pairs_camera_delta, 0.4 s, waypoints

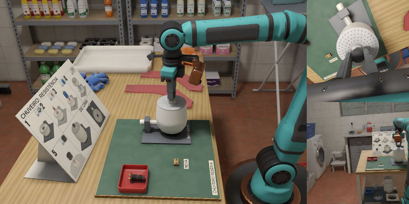R 68 -33 1203, 3 85 53, 32 -51 80, 27. Camera 805, -3 -85 -53

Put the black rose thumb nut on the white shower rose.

position x=+0 y=+7 z=+4 rotation rx=+0.1 ry=+1.7 rz=+1.1 grip=-27
